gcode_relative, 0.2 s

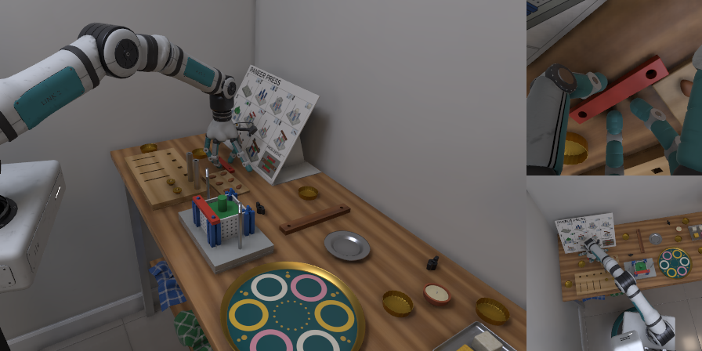R 575 491 839, 0 0 -100, -96 -29 0, 34, tips 0 -25 147, 112 -36 130, 15 21 147, -14 20 147, -113 -37 129. Base. Camera 393 -623 1416, 24 84 -49, 96 -26 3

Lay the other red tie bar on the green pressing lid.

G91 G1 X0.0 Y0.4 Z-2.9 A0.0 B0.0 C0.0 S25.3
M100 (thumb) 0.0 4.2 -0.1
M100 (middle) -1.5 -2.0 0.1
M100 (ring) 1.6 -3.2 0.1
